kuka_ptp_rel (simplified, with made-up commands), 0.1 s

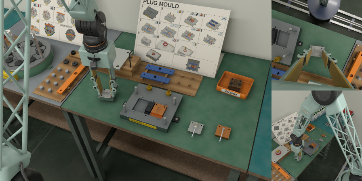R joints -9 31 128 1 21 -3, 604 92 831, -1 0 -100, -19 98 0, 49. Torso joints 34. Base. Camera -55 -458 1672, 60 36 -72, 44 -90 -9

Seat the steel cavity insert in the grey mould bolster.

PTP_REL {A1 0.64, A2 -1.51, A3 -0.45, A4 0.01, A5 2.00, A6 7.34}
GRIP(37.6)
